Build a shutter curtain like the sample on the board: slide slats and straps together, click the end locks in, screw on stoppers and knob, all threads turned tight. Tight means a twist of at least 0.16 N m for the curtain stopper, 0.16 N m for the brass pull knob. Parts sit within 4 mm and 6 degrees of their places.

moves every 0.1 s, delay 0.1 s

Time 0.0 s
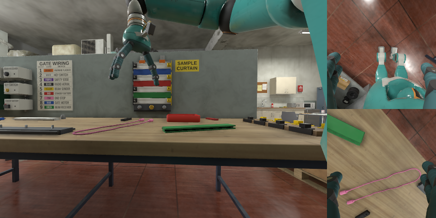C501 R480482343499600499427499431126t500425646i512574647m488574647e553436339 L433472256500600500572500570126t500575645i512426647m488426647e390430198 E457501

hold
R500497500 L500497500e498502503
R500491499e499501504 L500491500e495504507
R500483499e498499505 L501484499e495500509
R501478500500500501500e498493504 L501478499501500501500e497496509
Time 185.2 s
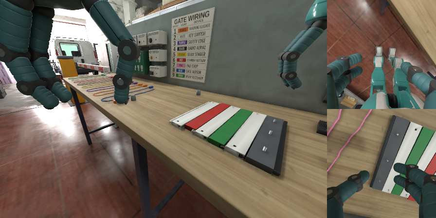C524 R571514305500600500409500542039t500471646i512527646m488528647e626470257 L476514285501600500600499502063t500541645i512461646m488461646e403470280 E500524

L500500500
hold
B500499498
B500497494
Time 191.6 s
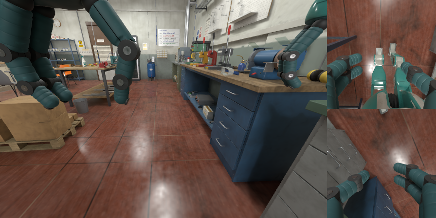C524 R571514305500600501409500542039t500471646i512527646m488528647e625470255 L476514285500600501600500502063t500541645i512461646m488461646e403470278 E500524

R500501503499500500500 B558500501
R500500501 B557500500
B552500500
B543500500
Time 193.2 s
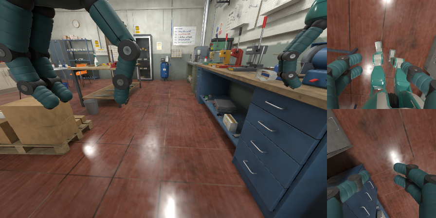C524 R571514305500600500409500542039t500471646i512527646m488528647e625470258 L476514285500600500600500502063t500541645i512461646m488461646e402470281 E500524

B556503540
B560503543
B563503546
B566504548
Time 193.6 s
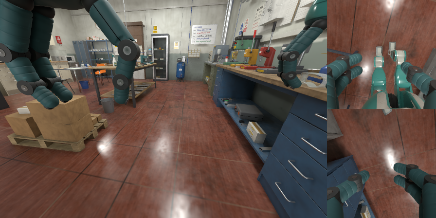C524 R571514305500600500409500542039t500471646i512527646m488528647e625470258 L476514285500600500600500502063t500541645i512461646m488461646e402470280 E500524

B568505550
B570505551
B571504552
B571504552
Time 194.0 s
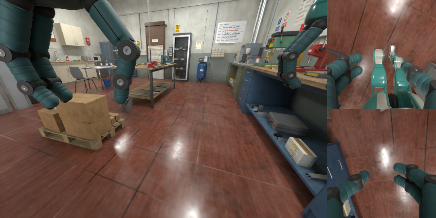C524 R571514305500600500409500542039t500471646i512527646m488528647e625470257 L476514285501600500600499502063t500541645i512461646m488461646e403470280 E500524

B571505552
B571505552
B570505551
B569504550
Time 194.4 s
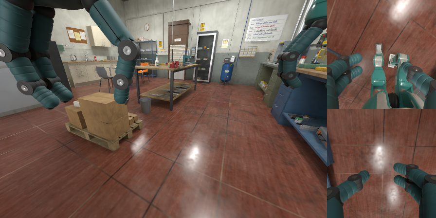C524 R571514305500600500409500542039t500471646i512527646m488528647e625470257 L476514285501600500600499502063t500541645i512461646m488461646e403470280 E500524

B566504548
B563504547
B560503544
B557503541
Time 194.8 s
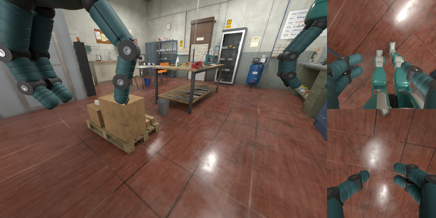C524 R571514305500600500409500542039t500471646i512527646m488528647e625470257 L476514285501600500600499502063t500541645i512461646m488461646e403470280 E500524

B552503538
B547502534
B542501531
B537501527
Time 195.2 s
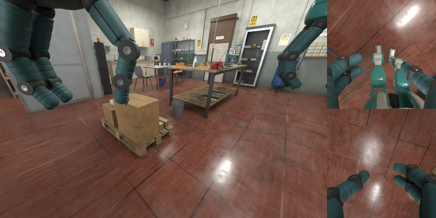C524 R571514305500600500409500542039t500471646i512527646m488528647e625470257 L476514285501600500600499502063t500541645i512461646m488461646e403470280 E500524

B531501523
B525501518
B519501514
B513501509
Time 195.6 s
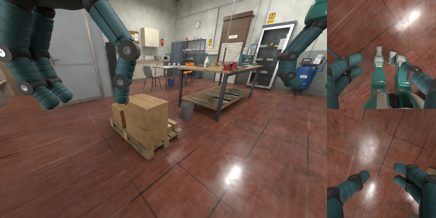C524 R571514305500600500409500542039t500471646i512527646m488528647e625470257 L476514285501600500600499502063t500541645i512461646m488461646e403470280 E500524

B506500504
hold
hold
hold
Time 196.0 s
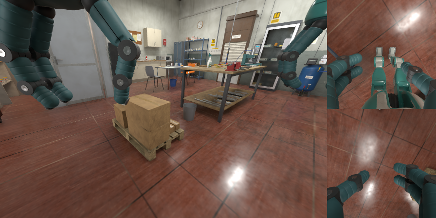C524 R571514305500600500409500542039t500471646i512527646m488528647e625470257 L476514285501600500600499502063t500541645i512461646m488461646e403470280 E500524

hold
hold
B502500501
B506500503
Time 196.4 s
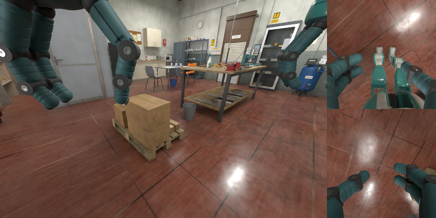C524 R571514305500600500409500542039t500471646i512527646m488528647e625470257 L476514285501600500600499502063t500541645i512461646m488461646e403470280 E500524

B512501507
B519501510
B525501514
B531502517
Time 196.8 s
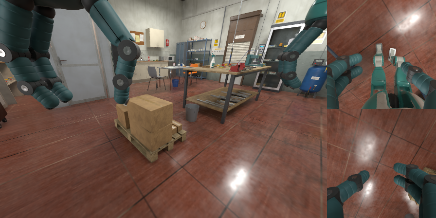C524 R571514305500600500409500542039t500471646i512527646m488528647e625470257 L476514285501600500600499502063t500541645i512461646m488461646e403470280 E500524

B537502520
B542502522
B546503525
B551504528
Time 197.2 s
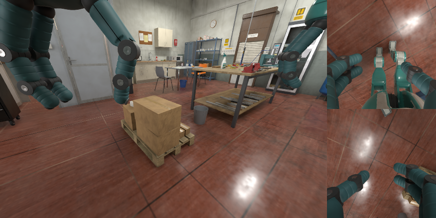C524 R571514305500600500409500542039t500471646i512527646m488528647e625470257 L476514285500600500600500502063t500541645i512461646m488461646e402470280 E500524

B555504530
B559504532
B562504534
B565505535
